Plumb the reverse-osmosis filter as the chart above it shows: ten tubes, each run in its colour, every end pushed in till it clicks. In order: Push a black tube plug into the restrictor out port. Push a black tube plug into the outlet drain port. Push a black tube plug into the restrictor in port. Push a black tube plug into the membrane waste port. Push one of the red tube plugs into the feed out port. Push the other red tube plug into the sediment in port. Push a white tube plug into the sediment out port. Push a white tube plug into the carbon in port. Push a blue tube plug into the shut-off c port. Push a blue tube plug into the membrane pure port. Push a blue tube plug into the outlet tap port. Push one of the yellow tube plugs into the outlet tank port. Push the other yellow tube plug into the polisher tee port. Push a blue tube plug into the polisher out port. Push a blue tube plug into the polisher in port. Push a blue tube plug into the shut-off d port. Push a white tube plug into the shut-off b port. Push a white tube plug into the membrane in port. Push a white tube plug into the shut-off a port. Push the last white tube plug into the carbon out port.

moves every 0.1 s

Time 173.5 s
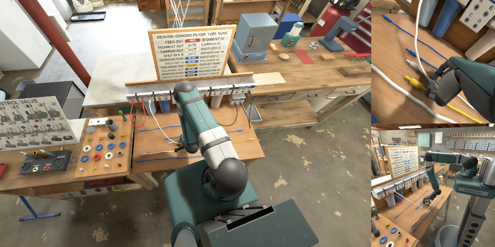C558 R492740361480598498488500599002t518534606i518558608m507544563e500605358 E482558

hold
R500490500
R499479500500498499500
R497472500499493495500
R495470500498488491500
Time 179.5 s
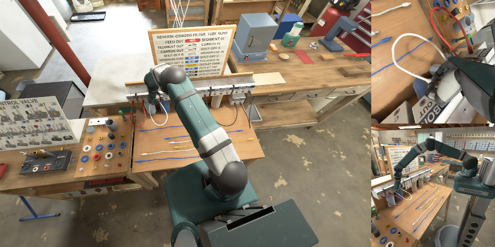C558 R456691420548581535418555485002t519534607i518557608m507545563e491580348 E482558

R499499506t500513493i503487492
R499500507t500514492i503486491
R499500507t501516490i504484489
R499500507500501500500t501518489i504482488
R499499506t501519488i504482487
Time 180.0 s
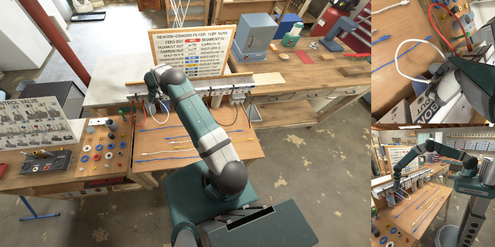C558 R456691422548581534418555485002t518534607i518557608m507546562e491583349 E482558

R499498506
hold
R499499506
hold
hold
R499498507
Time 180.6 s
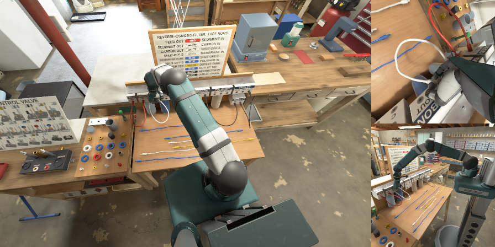C558 R456691423548580535418555485002t518535607i519557608m507546562e491583350 E482558

R498498509
hold
hold
hold
R499498508
R500498508
